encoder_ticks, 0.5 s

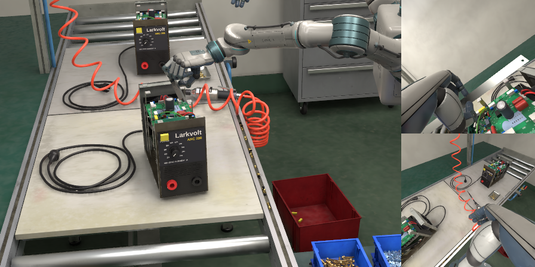R joints 146 33 66 87 86 101 -100, 547 -72 1251, 12 58 -81, 59 -70 -41, 93, tips 15 -10 122, 21 103 119, 4 105 123, -13 105 119, -28 101 98. L joints 132 42 44 92 36 60 -107, 721 271 1093, 44 14 -89, -83 -32 -46, 0, tips 18 -33 105, 18 -61 104, 7 -33 73, -8 -29 66, -17 -31 58. Torso joints 787. Camera 387 2004 1802, 14 -89 -44, -99 -13 -4
3715,2427,2796,3036,3022,3192,915,93,15,-10,122,21,103,119,4,105,123,-13,105,119,-28,101,98,3552,2524,2550,3090,2460,2733,827,0,18,-33,105,18,-61,104,7,-33,73,-8,-29,66,-17,-31,58,787

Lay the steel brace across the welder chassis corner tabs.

3715,2428,2796,3037,3023,3192,915,93,15,-10,122,21,103,119,4,105,123,-13,105,119,-28,101,98,3407,2410,2586,2839,2529,2618,811,0,18,-37,102,19,-58,103,7,-33,73,-9,-29,64,-16,-31,59,787
